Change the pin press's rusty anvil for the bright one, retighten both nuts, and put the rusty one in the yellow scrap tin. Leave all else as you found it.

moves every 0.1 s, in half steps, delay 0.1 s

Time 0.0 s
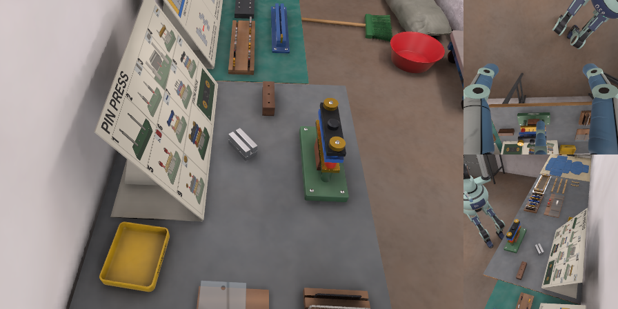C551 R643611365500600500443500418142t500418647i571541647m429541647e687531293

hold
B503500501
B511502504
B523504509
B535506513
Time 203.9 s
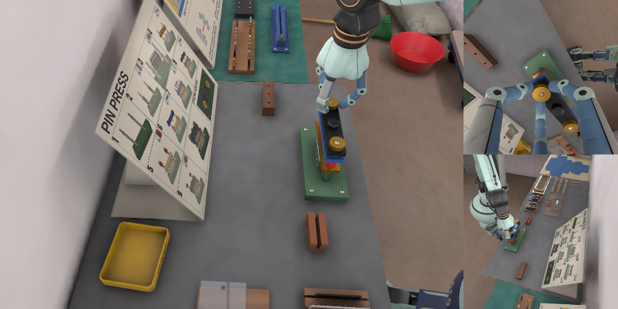C551 R554636397500600500538500408028t500479647i520511647m481511647e600537333

Rt500505497i492496496m508496496
Rt500510495i485491492m515492492
R500500500500508500500t500514493i481489489m519489489
R500500500500546500500
R500500500500588500500i481490490
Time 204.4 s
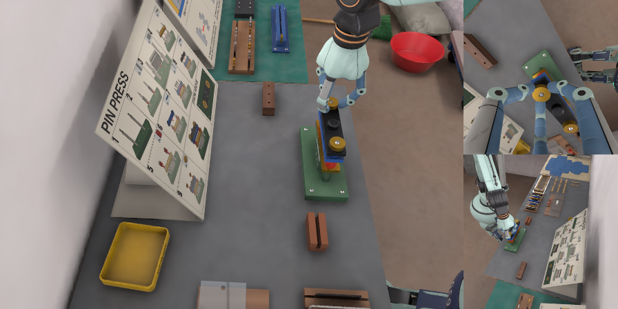C551 R554636397500600500532500405024t500481645i518510646m483510646e600537333

R500498500500606500500t500514493i480490489m518488489
R500498500499610502500i479490488m518488489
R500500500499610502500
R500500500499612502500
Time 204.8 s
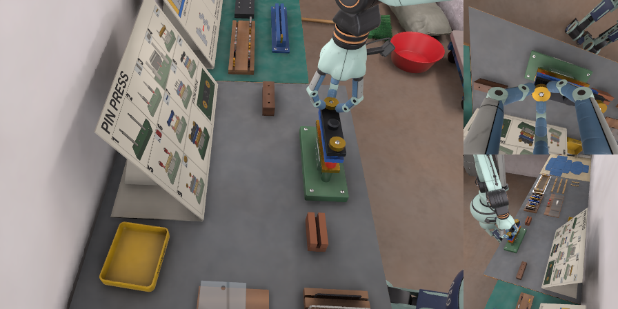C551 R554636397500600501455500411023t500481645i519509646m484510645e600537333

R500498500500610500500
R500498500500608500500
R498500499499610502500
R497498501499610502500i479491489m517488489
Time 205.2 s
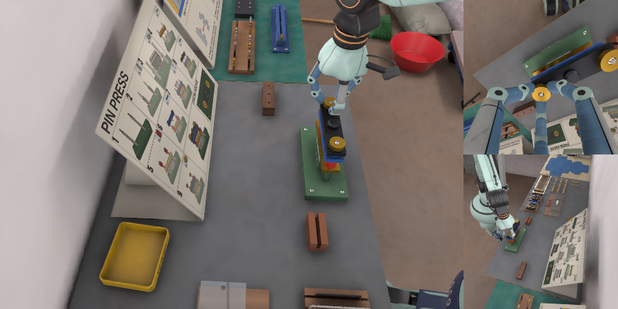C551 R554636397500600501404501473023t500481645i519509646m484510645e600537333

R499498502499612502500
R497500501499612502500
R497498501499610502500
R499498502499610502500
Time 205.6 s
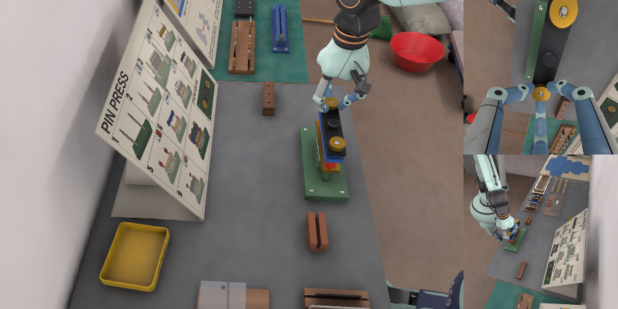C551 R554636397500600501415500553023t500480646i518509645m483509645e600537333

R499498502499612502500
R499498502499610502500
R499498502500610500500t500516493i479493490m518489490
R499498502500608500500
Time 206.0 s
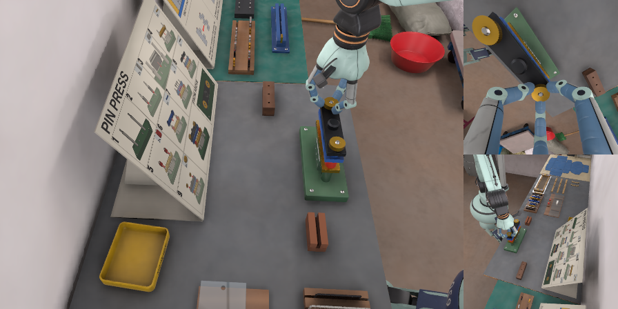C551 R554636397500600500483500599023t500480646i518509645m483509645e600537333

R499498502501610503500
R499498502501612503500
R499498502500612500500i481491489m519489489
R499500502500612500500
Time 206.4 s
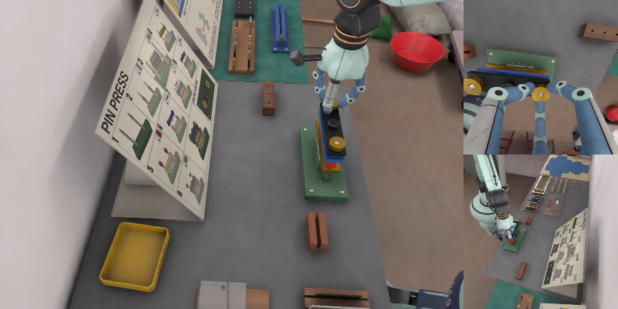C551 R554636397500600500562500579023t500481646i517510646m482509646e600537333

R499500502499608502500
R501498503499610502500
R501498503500612500500
R499498502500610500500
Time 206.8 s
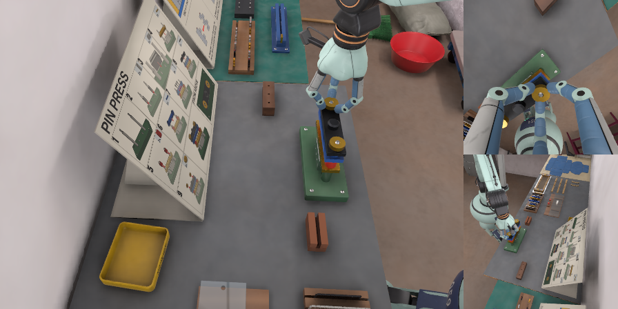C551 R554636397500600500600500508023t500481646i517510646m482509646e600537333

R500498500500610500500
R500498500500604500500t500511495i485492492m515491492
R500498500500568500500t500504499i495497498m505497498
R500498500500520500500t500499500i501500500m499500500
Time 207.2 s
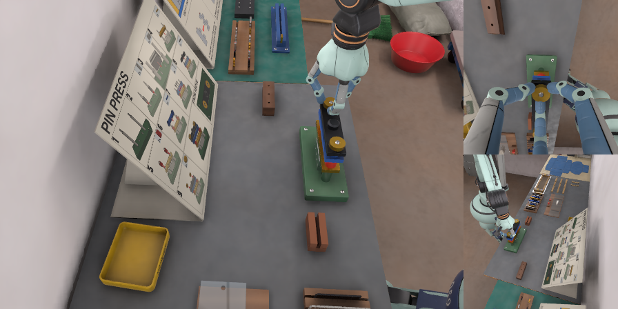C551 R554636397500600500577500436024t500481646i518510646m482510646e600537333

R500498500500462500500t500497500i502502500m497501500
R500500500500414500500t500496500i502502500m496501500
R500500500501392498500
R500500500501390498500t500498500m499501500
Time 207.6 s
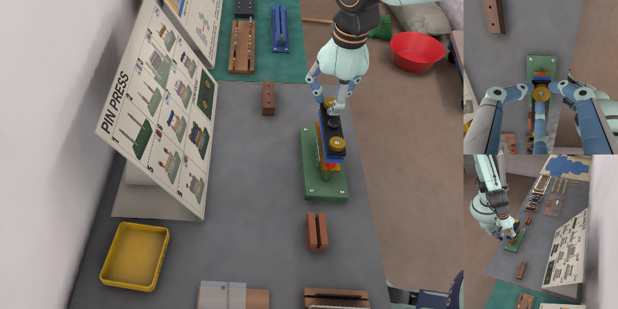C551 R554636397500600500595500468031t500477646i520512646m479511646e600537333

R500500500500390500500t500498500i502501500m499501500
R502502501500388500500t500498500m499501500
R502500501500390500500m499501500
R500500500500390500500t500499500i501500500m500501500
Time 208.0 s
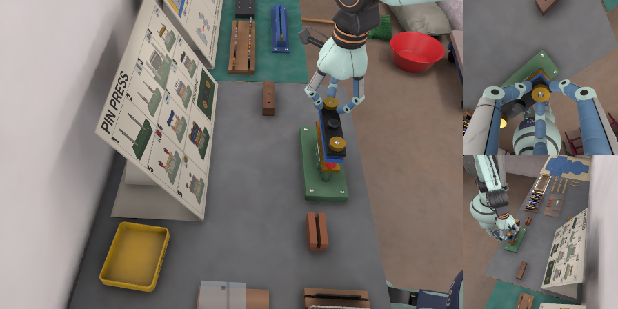C551 R554636397500600500587500550035t500475646i522513646m477512646e600537333

R500500500501392498500
R500500500503390499500
R500500500500392500500
R500500500500390500500
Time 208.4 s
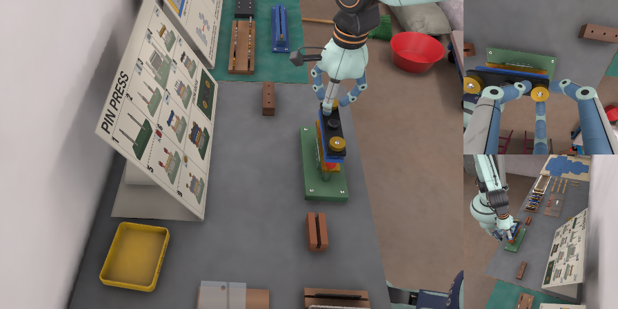C551 R554636397500600501522499597036t500474646i522513646m477513646e600537333

R500500500501388498500
R500500500501390498500
R500500500500392500500
R500500500500390500500
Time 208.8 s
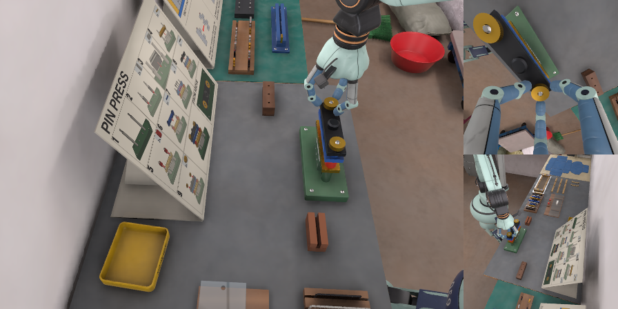C551 R554636397500600501442499582036t500474646i522513646m477513646e600537333

R500500500501390498500
R498500499501390498500
R500500500501392498500
R500500500501392498500
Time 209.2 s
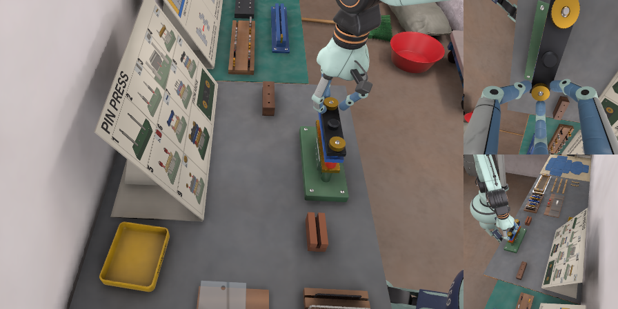C551 R554636397500600500401500513036t500474646i522513646m477513646e600537333

R500500500500390500500
R500500500500390500500
R500500500501390498500
R500500500501388498500
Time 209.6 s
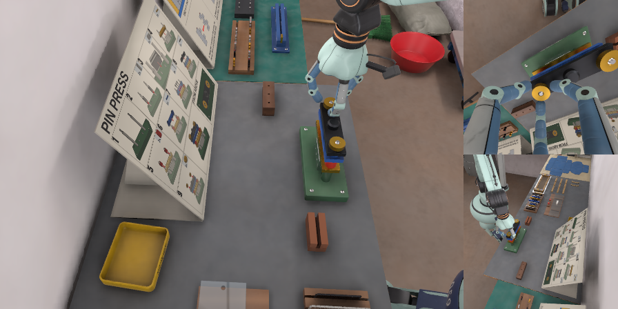C551 R554636397500600500424500435036t500474646i522513646m477513646e600537333

R500500500501392498500
R500500500502392501500
R500500500502392501500
R500500500501396498500t500504500i496498500m504498500
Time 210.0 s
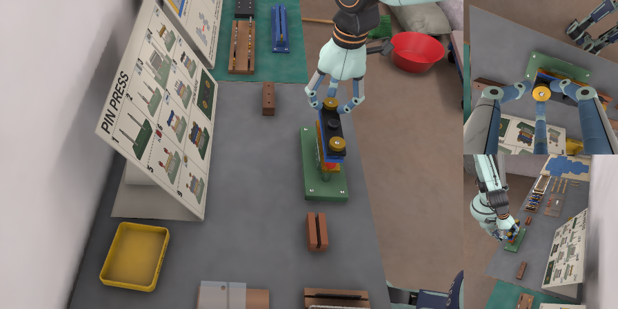C551 R554636397500600501497501400036t500474646i522513646m477513646e600537333

R500500500501432498500
R500500500500472500500t500504500i496498500
Rt500504500i501500500m504498500
Rt500504500i501500500m504498500
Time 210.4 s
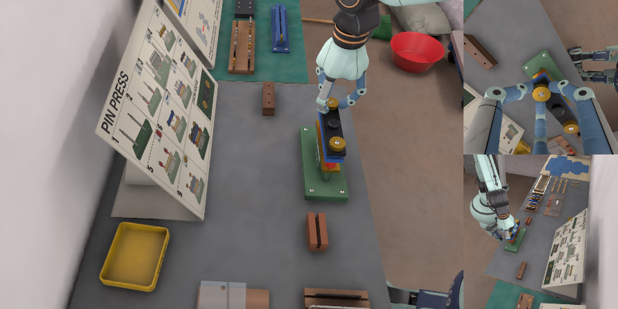C551 R554636397500600501538501408028t500478646i520512647m481511646e600537333

R500500500500500500500t500503499i494496498m505497498
Rt500507496i487492494m511494494
R500500500500508500500t500511494i483490491m515491491
R500500500500546500500t500510495i486492493m514492492
R500500500500588500500
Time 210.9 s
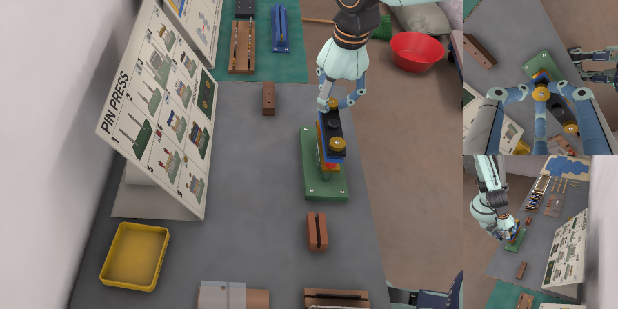C551 R554636397500600501532500405024t500481645i518510646m483510646e600537333

R500498500499606502500t500510496i485492493m514491493
R500498500499608502500t500512494i482492491m515490491
R500500500499610502500t500514494i480491490m517488490
R500500500500610500500t500514493i479491489m518488489
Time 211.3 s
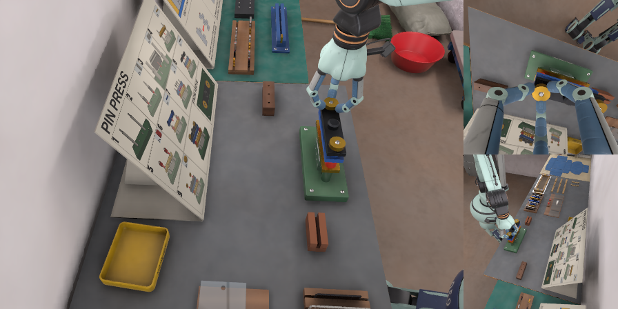C551 R554636397500600501455500411024t500481645i519509646m483510645e600537333

R500498500500612500500
R500498500499608502500
R500498500499610502500
R499498502499612502500
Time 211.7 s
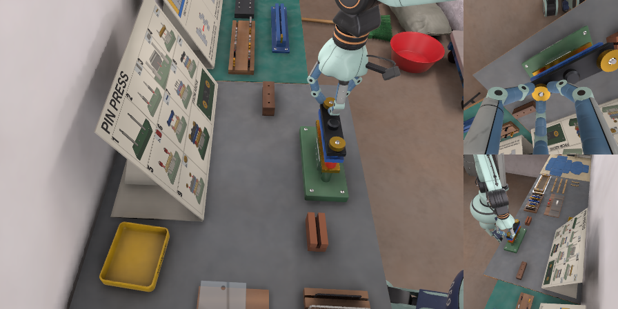C551 R554636397500600501404500473023t500481645i518510646m483510645e600537333

R497498501499612502500
R497498501499610502500m517487489
R497498501499608502500
R499498502499608502500
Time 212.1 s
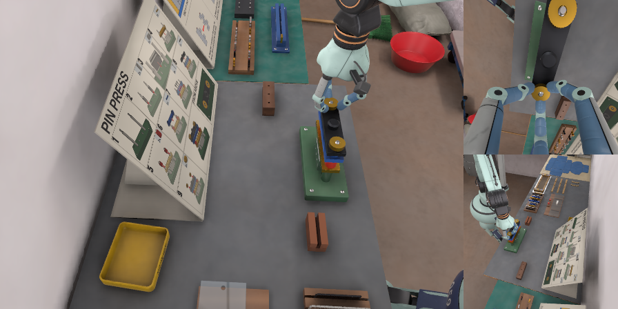C551 R554637397500600500416500554023t500480646i518509646m483509645e600537333

R499498502500608500500
R499498502500610500500
R499498502499612502500
R500498500501610503500
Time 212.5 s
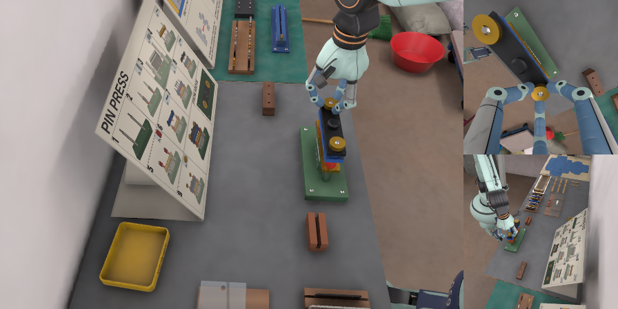C551 R554637397500600500482500598023t500480646i517509646m482508645e600537333

R500498500500610500500
R499498502500610500500
R499498502499612502500
R500498500501610503500t500516492i482491490m519490489
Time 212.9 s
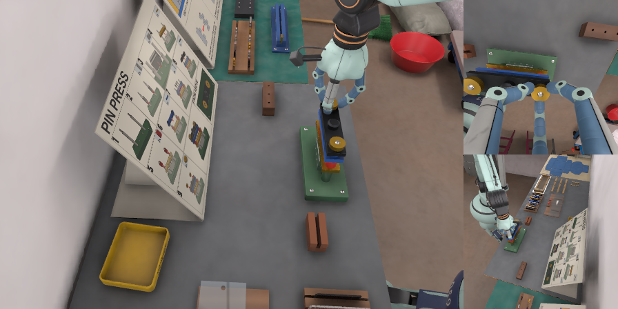C551 R554637397500600500561500579023t500480646i517510646m482508645e600537333

R499498502500612500500
R499498502500608500500
R499498502500610500500
R500498500499610502500
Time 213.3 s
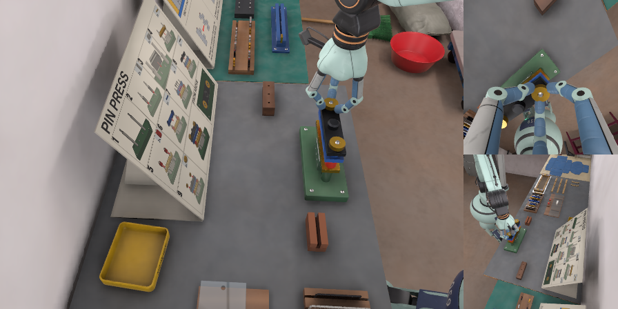C551 R554637397500600500600500508023t500480645i517510646m482509646e600537333

R499498502499610502500
R499498502500604500500t500511495i486492493m515491492
R500498500500568500500t500504499i495497498m505497498
R500498500500522500500t500499500i501500500m499500500
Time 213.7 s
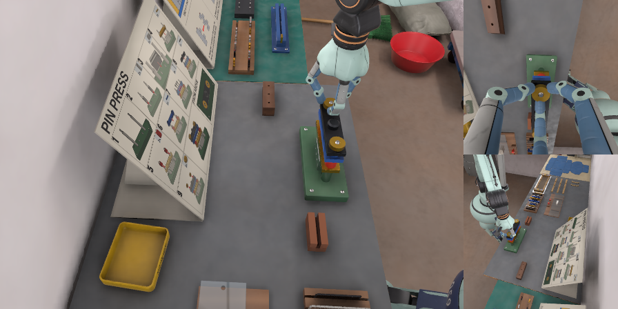C551 R554637397500600500577500436024t500481645i517510646m482509646e600537333

R499498502500462500500t500497500i502502500m497501500
R500498500501414498500t500497500
R500500500501394498500t500498500
R500500500500390500500
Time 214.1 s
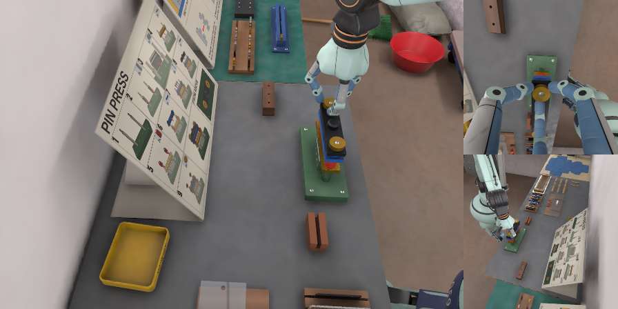C551 R554636397500600501595500469030t500477646i519512646m479510646e600537333

R500500500500390500500
R502500501500388500500
R500500500500390500500
R500500500501392498500
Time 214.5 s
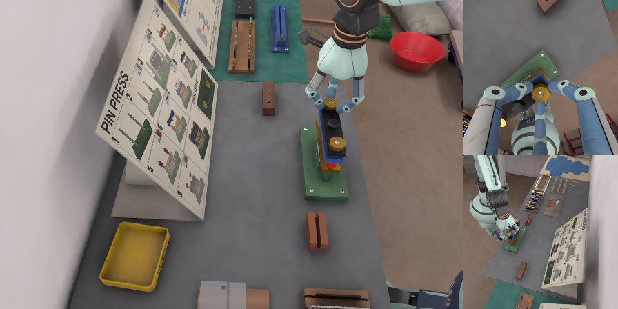C551 R554636397500600500586500551030t500477646i520512646m479510646e600537333

R500500500503392499500i502500500m499501500
R500500500500392500500t500498500i502501500m499502500
R500500500500392500500i502501500
R500500500501390498500
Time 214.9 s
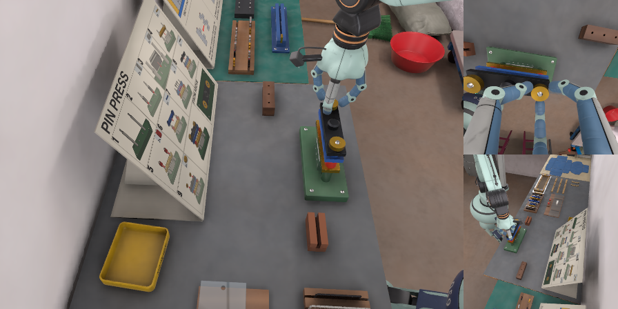C551 R554636397500600500521500598033t500476646i521512646m478512646e600537333

R500500500501390498500t500499501m499501501
R500500500500392500500t500499501i501500501
R500500500500388500500t500499501
R500500500501394498500t500504500i496498500m505498500
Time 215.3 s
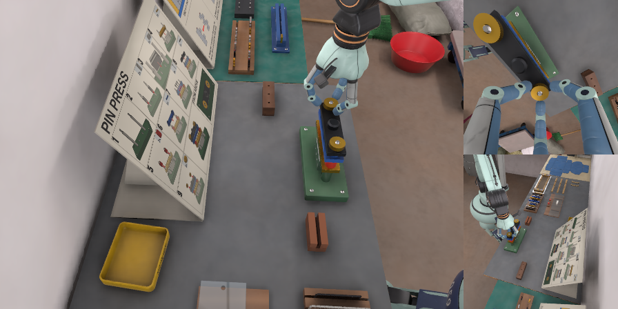C551 R554636397500600500442499581036t500474646i522513647m477513647e600537333

R500500500501434498500t500505500i495497500
R500500500500474500500t500505500i495497500m505497500
R500500500500492500500t500501500i498499500
Rt500506497i492495496m508495496
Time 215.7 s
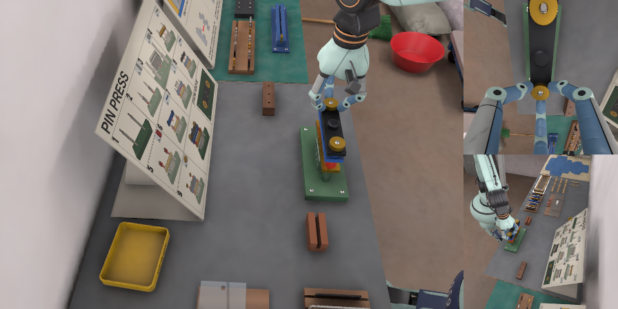C551 R554636397500600501414499550028t500478647i519511647m482511647e600537333

Rt500513494i484491491m515491491
Rt500517491i479487487m520489487
R500500500500508500500t500513494i484490491m515491492
R500500500500546500500t500511495i487492493m511493494
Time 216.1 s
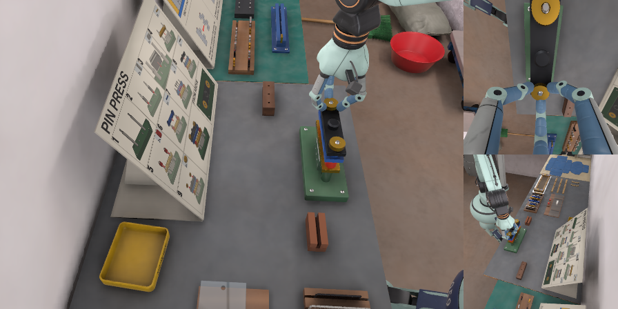C551 R554636397500600501414500550024t500479646i517510646m484510645e600537333

R500498500499588502500
R500498500499606502500t500512495i486491492m512492493
R500500500500610500500t500514494i484490491m515491492
R500498500500610500500t500515493i482488489m517489490
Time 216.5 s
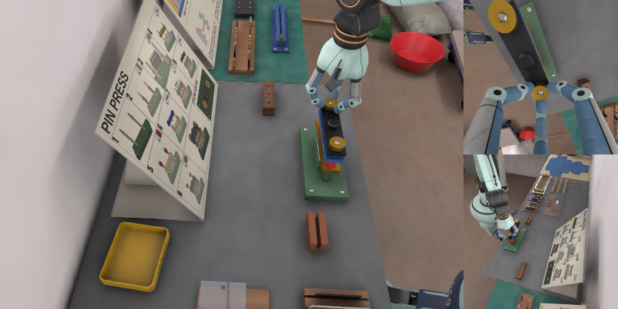C551 R554636397500600500461500592024t500479646i517510646m484510645e600537333

R500498500499608502500t500516493i481488489m518489490
R498498499499608502500
R498498499499610502500
R498498499500608500500
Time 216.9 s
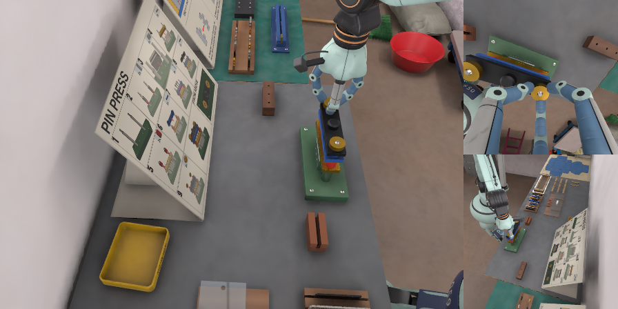C551 R554636397500600500541500591023t500479646i517510646m483510646e600537333

R499498502500608500500
R497498501499598502500
R497498501501586503500
R499498502500574500500
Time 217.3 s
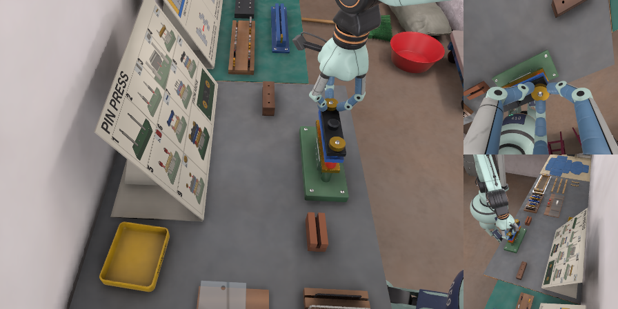C551 R554636397500600500593500538023t500480646i516510646m483510646e600537333

R497498501500566500500
R497498501500560500500
R499498502502554501500i482487489m519488489
R499498502502550501500
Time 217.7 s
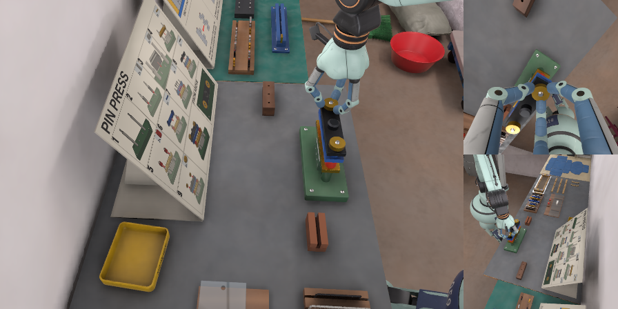C551 R554636397500600500599500490023t500480646i517510646m483511646e600537333

R499498502500548500500
R499498502499548502500
R499498502499548502500
R499498502500548500500i480489489m517486489
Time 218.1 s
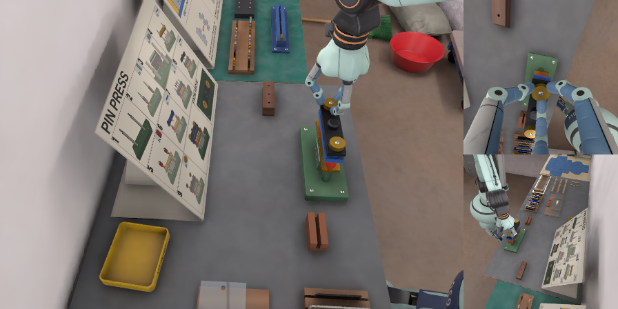C551 R554636397500600500589500455024t500480646i518509646m484512646e600537333

R499498502500544500500
R497498501502526501500i480491489m515482489
hold
R499498502500502500500i479493489m515481489
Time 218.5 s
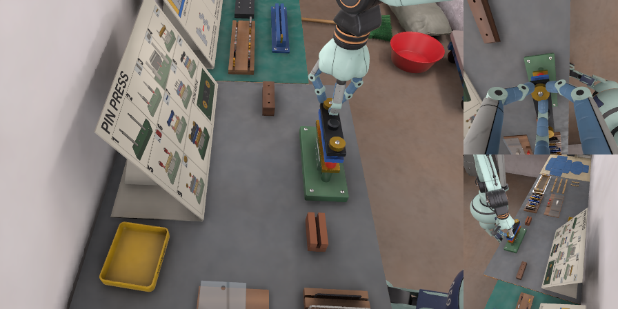C551 R554636397500600501575501434023t500480646i518508646m485513646e601537333

hold
Rt500511495i484494492m513489492
Rt500504499i494498498m504495498
Rt500499500i501500500m499500500
Rt500497500i503501500m497501500
